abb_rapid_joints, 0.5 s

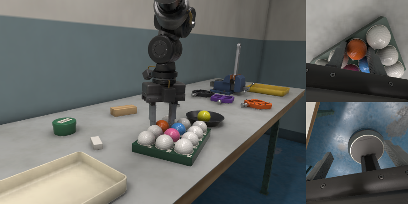R joints 123 -5 -106 95 -68 31 -169, 456 38 229, 0 0 -100, 0 -100 0, 110. L joints 98 37 -122 67 -68 16 135, 609 423 34, 0 0 -100, 25 -97 0, 44. Torso joints 661. Camera -5 511 258, 96 -9 -25, -9 -100 3
T_ROB_R: MoveAbsJ [123.1,-5.4,-106.1,94.5,-67.8,31.3,-168.5], vmax, fine, tool0;
T_ROB_R: g_MoveTo 110.0;
T_ROB_L: MoveAbsJ [98.0,37.2,-121.6,66.9,-67.5,15.8,135.5], vmax, fine, tool0;
T_ROB_L: g_MoveTo 44.4;
Set_torso [660.6];

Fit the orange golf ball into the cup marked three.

T_ROB_R: MoveAbsJ [123.0,-5.4,-106.1,94.7,-67.7,31.2,-168.4], vmax, fine, tool0;
T_ROB_L: MoveAbsJ [100.1,37.4,-122.7,68.3,-67.9,16.8,136.3], vmax, fine, tool0;
T_ROB_L: g_MoveTo 50.1;
Set_torso [661.4];
